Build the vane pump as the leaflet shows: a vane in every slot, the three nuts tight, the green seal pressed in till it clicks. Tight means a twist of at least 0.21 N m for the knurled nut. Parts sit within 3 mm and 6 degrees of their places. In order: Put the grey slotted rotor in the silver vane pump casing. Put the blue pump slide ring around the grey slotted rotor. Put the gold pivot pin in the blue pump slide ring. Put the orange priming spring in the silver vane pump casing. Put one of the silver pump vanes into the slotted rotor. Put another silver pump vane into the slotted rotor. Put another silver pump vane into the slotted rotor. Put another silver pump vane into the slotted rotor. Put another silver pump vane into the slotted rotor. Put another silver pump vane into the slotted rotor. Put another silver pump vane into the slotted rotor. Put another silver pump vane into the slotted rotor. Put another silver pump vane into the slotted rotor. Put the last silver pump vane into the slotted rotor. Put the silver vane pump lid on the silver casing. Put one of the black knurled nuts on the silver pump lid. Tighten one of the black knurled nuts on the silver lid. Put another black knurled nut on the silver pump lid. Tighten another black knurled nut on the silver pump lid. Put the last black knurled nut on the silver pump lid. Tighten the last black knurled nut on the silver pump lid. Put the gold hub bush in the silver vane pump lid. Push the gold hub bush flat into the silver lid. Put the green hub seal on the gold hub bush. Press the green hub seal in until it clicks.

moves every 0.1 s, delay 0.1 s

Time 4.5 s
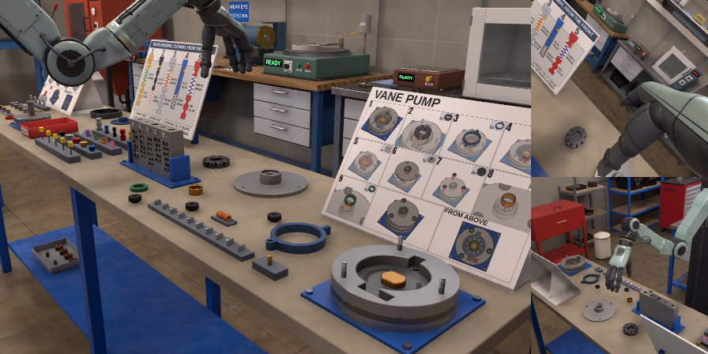C518 R472541595500600500558500582115t519487648i527625649m505626650r484626645e393530538

hold
Rm500498500
Ri497500500m500477498r500488501
Ri495500500m501448482r500451492
Ri493500499m502435455r502430465
Rm502453449r503439438
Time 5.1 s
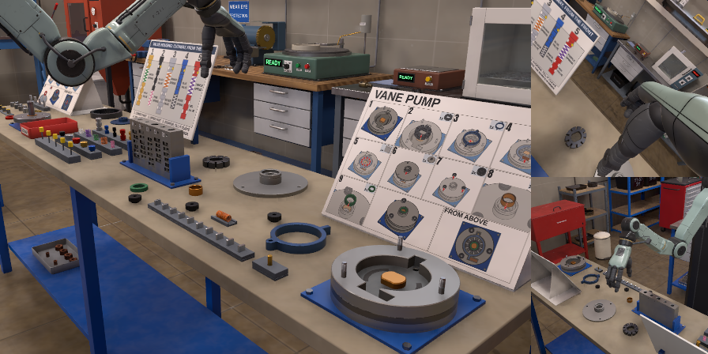C518 R472541595500600500558500582099t519487648i524624649m506586640r483593643e393530538

Rm502479464r504471444
hold
Rm501498492
Rm500500494
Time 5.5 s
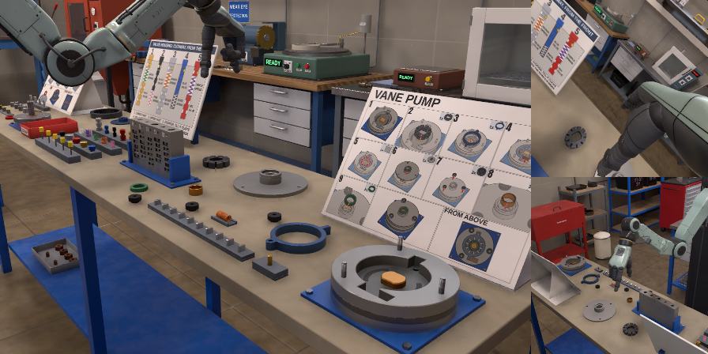C518 R472541595500600500558500582080t520487647i520621650m508552595r487548581e393530538

R500503500
R500509500e500509500
R500516500e501517500
R500518500e501519500
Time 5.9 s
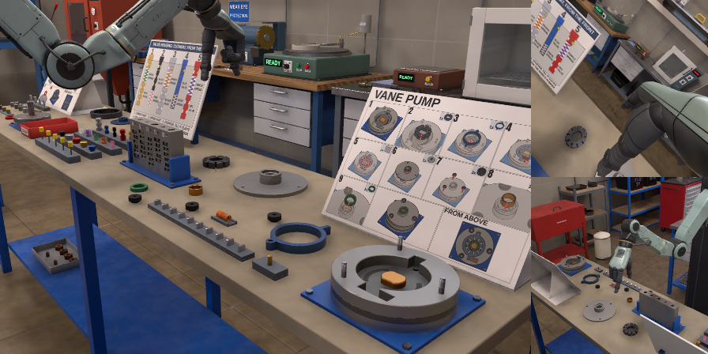C518 R472544595500600500558500582080t520487647i520621650m508553590r487548580e393532538

R500512500e501514500
R500505500
hold
hold
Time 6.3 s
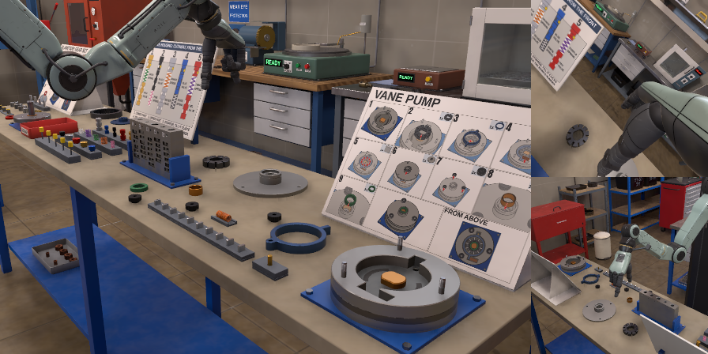C518 R472548595500600500558500582080t520487647i520621650m508553590r487548580e393538538

hold
hold
R499506502500496500500t500502500i500499500
R497513503500491500500t500505501i500496500
R497519504500486500500t500508501
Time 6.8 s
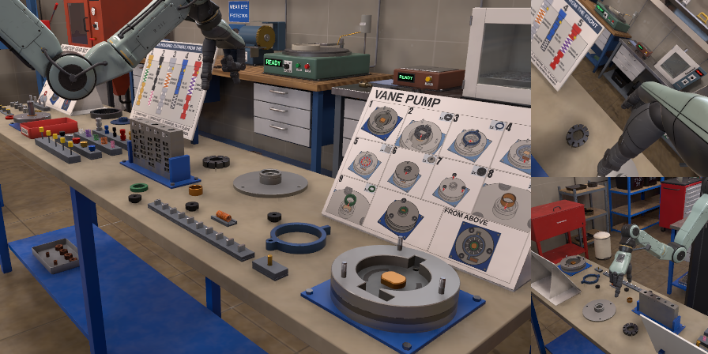C518 R472549595500600500556500583079t520488648i520620650m508553590r487548580e393538538

R496523506500483500500t500508501
R496526506500482500500t500506500
R496527506500481500500t500504500
R496527507501481500500i500507498r500500499
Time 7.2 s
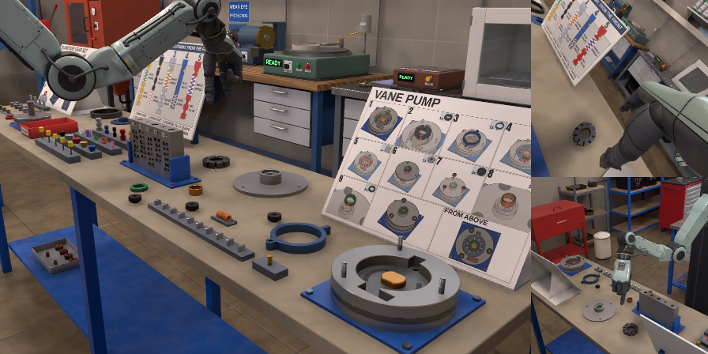C518 R470559598500600499534501594066t520497649i520612652m508553590r487548580e393538538

R496527507501482500500t500511501i500497500m500500498r500501497
R496528506500482500500t499500500i500507498m500499500r500500499
R495530506500481500500i499506498m500500501r500500501
R495531507501481500500t500495499i499509497m500500501
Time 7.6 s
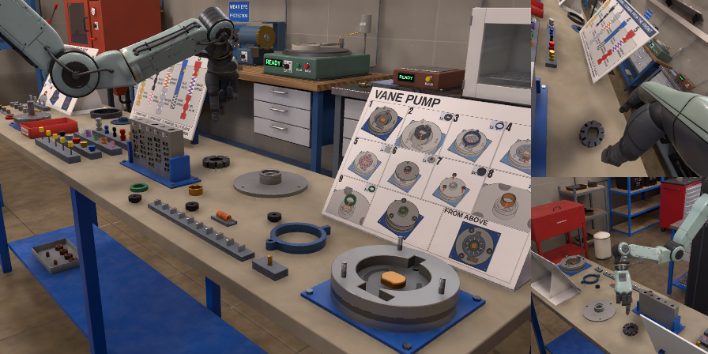C518 R469572601500600500505500600057t520504649i520608653m508552589r487549578e396536538

R496531507501482500500
R496533506500483500500i500505498
R496533505500484500500i500505498
R497529504500488499500t500507501i500503499m500500499r500500499
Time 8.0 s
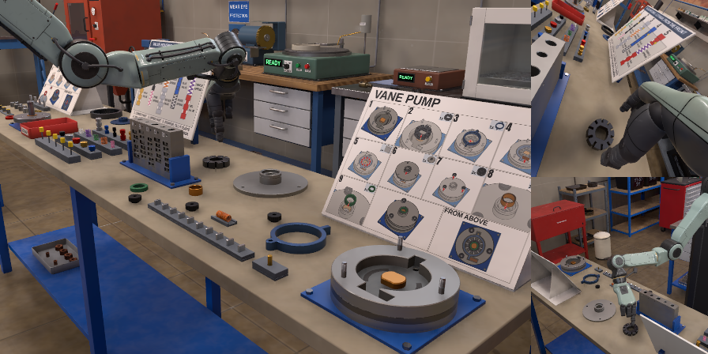C518 R467586604499600500476500597064t519499648i520612652m508552590r487548580e400531541

R498523502500493499500t500499501i500509498m500500499r499500500
R499513501t500498500i500506498m501500500
R500504500i500505498m500500501
R500500500i500499499
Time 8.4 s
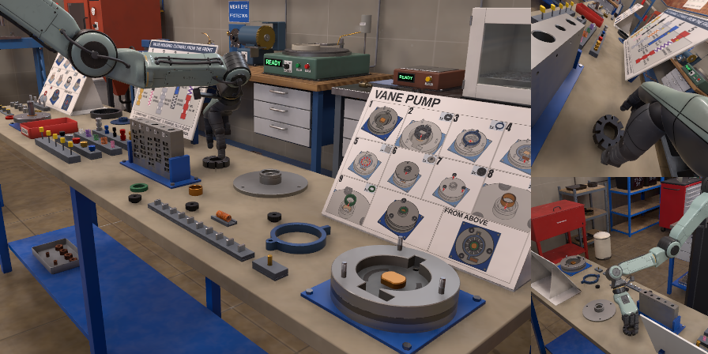C518 R466597605500600500464500593066t519500649i520617651m508553589r486548580e404526544

R500500500500500500500t500501500i500498500r501500500
Rt500510501i500491501m500500498r501500498
Rt500501500i499500500m500500499r501500500
Rt500498500i500500499
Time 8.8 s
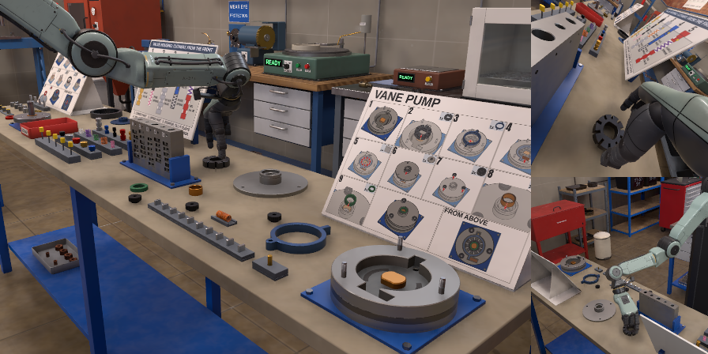C518 R466597605500600500464500593063t519500649i520613651m508553590r487548580e404526544

R500505500i500503499m500500501r500500501
R500511500
R500513500
R500512500
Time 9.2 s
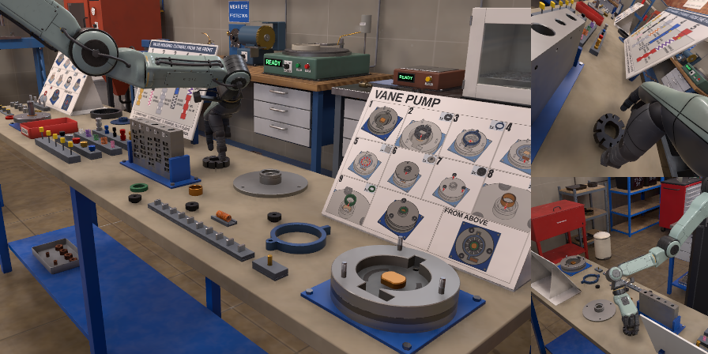C518 R466599605500600500464500593065t519499649i520613650m508552589r487548580e405525544

R500510499
R500509500
R500506500
hold
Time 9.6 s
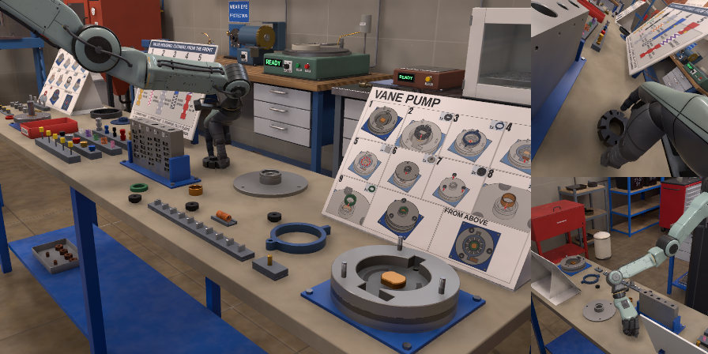C518 R466604605500600500464500593065t519499649i520614650m508553590r487548580e406523545

hold
hold
Rt500502500i500497500
Rt500504500i500495500
Rt500504500i500495500
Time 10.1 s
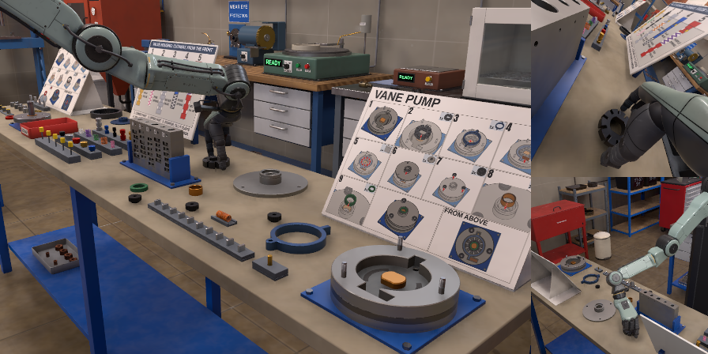C518 R466605605500600500464500593063t519500649i520612650m508553590r487548580e406523545

Rt500504500i500494500
Rt500504500i500494500
Rt500504500i500494500
Rt500504500i500494500
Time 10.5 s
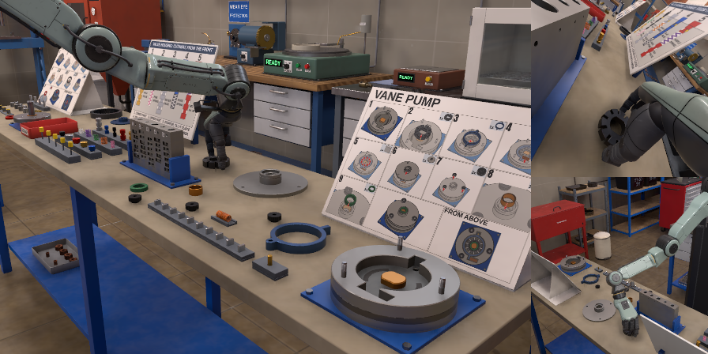C518 R466605605500600500464500593054t520505649i520604650m508553590r487548580e406523545

Rt500504500i500495500
Rt500504500i500499500
Rt500504500i500501500
Rt500504500
Rt500504500i500493500m500500499r500500499
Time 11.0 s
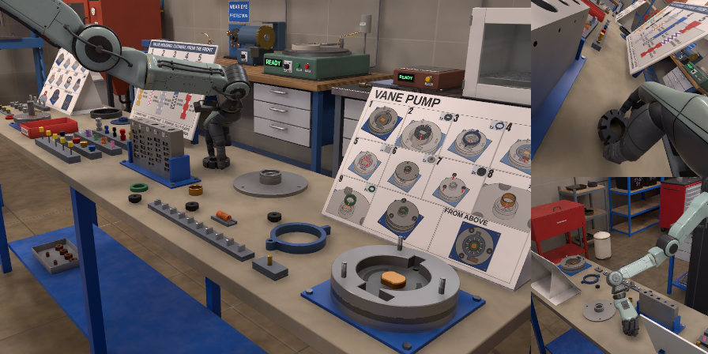C518 R466605605500600500464500593049t520509649i519602650m508553590r487548580e406523545

Rt500512500i501485500m500500496r500500497
Rt501519499i502478499r500500496
R499495500500501500500m500500496
R498485500t501520498i502480498m500500496r500500496
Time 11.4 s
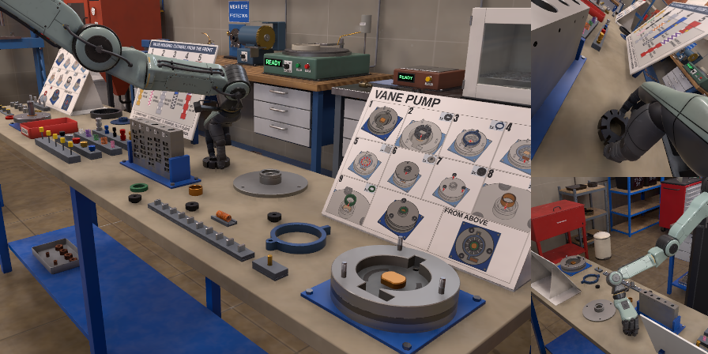C518 R466605605500600500465500594046t520511649i520600650m508553586r487548576e406523545

R496474499500502500500m500500496
R492467498500503500500m500500496r500500497
R489466498500503500500m500500496r500501497
R488466498500503500500
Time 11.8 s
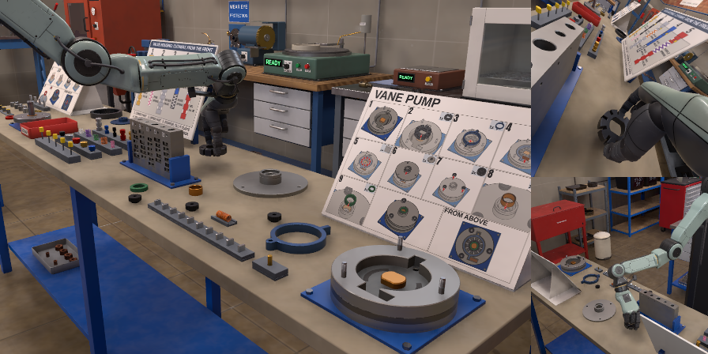C518 R463593604500600500468500595046t520511649i520599650m508553581r487548573e400530542

R487463497500504500500m500500497r500501497
R485460496500505501500m500501497r500501497
R482456496500506501500
R480453496500507501500
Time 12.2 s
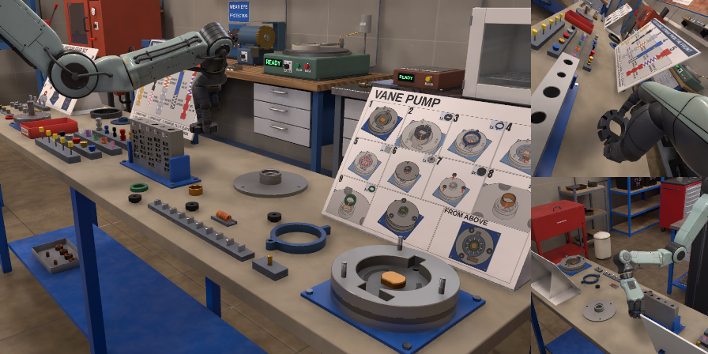C518 R457577603501600500475500597046t520511649i520599650m508553577r487550569e393537540

R479454496499507501500r499502499
R480459495499507501500
R483472496500506501500
R487486497500504501500
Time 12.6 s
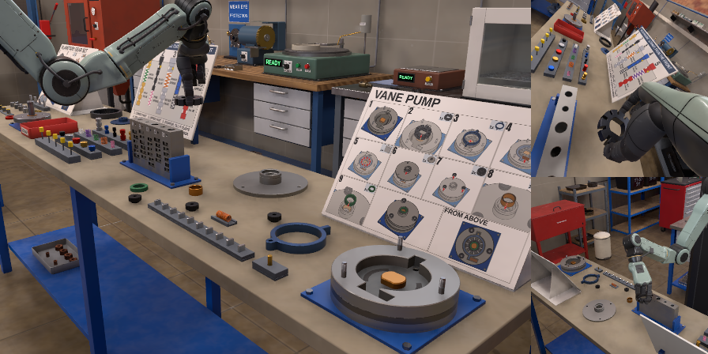C518 R448558601501600500486500599047t520511649i520599650m508554576r486552568e389541539

R493495499
R498498500
hold
hold
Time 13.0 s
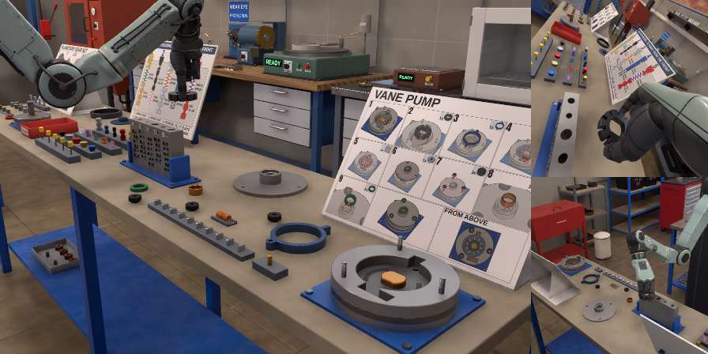C518 R445556600500600500488500599047t520511649i520599650m508554576r486552568e387542538

hold
B497500496
B493500488
B487500479
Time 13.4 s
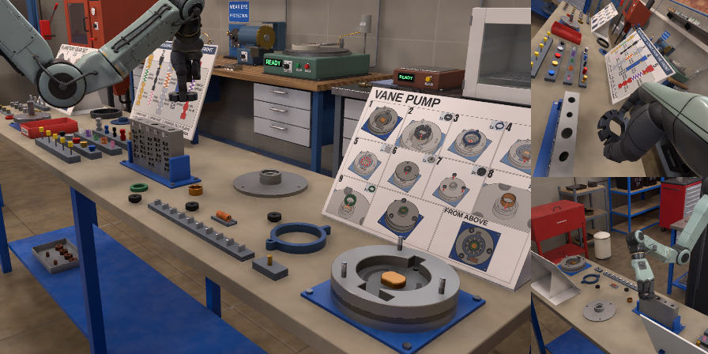C518 R446557599500600500489500599047t520511649i520599650m508554576r486552568e387542538

R500497497 B481501470
B476501462
B472501455
B468501450
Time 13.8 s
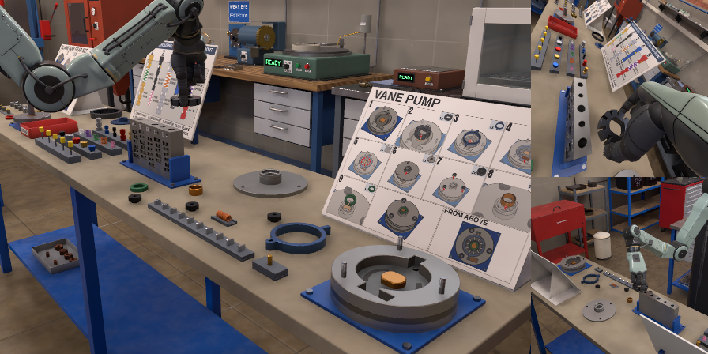C518 R450556578500600500499500600047t520511649i520599650m508554576r486552568e385542525

R500499500500501500500 B465502444
B463502439
R499498498 B461502438
B460502437
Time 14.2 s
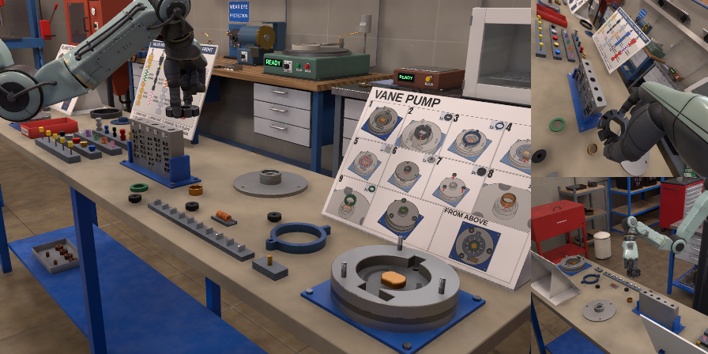C518 R452557542500600500517500598047t520511649i520599650m508554576r486552568e380542503

B460503436
B461503437
B463502442
B465502447
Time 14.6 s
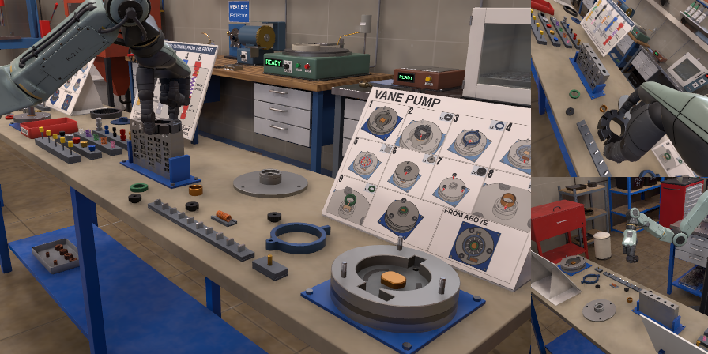C518 R447556502500600500537500593047t520511649i520599650m508554576r486552568e368542478

B468502450
B472502456
B477501464
R501499502 B482501472
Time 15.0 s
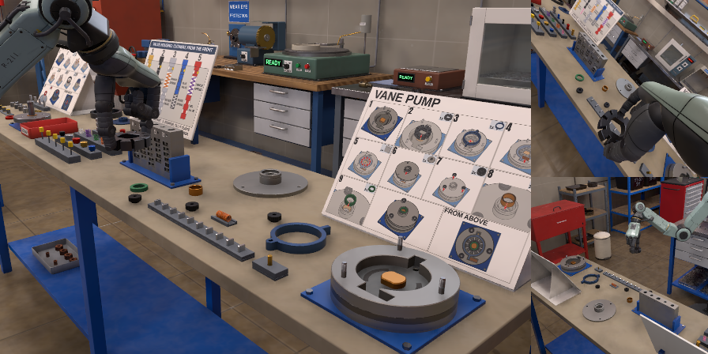C518 R438556473500600500550500587047t520511649i520599650m508554576r486552568e355542460

B487501480
B493501488
R500499502 B498501495
B500501494
